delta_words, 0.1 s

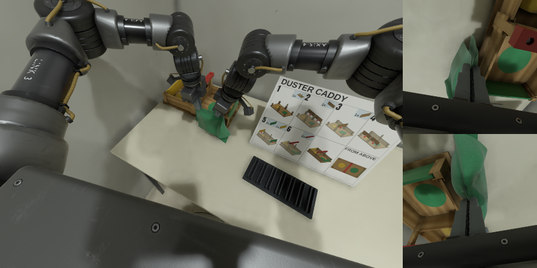R 70 452 422, -20 95 23, -53 9 -85, 2. L -12 454 464, 16 99 3, 47 -10 88, 3. Head 15 55. Camera 593, 0 82 57, 100 0 0

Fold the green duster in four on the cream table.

R right 14 down 7 away 37 tipaway 1 close 2 L right 12 down 6 away 37 tipaway 1 ccw 1 open 2
